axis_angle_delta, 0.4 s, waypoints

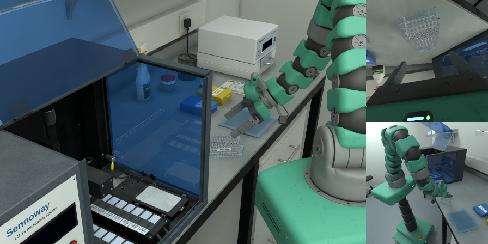R 469 123 103, 13 75 -64, -99 16 -1, 106. Camera -703 554 800, 85 -20 -49, -22 -97 1

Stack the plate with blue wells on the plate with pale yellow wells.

position: -0.3 -1.9 3.9; rotation: 0.00 0.05 1.00 0.5
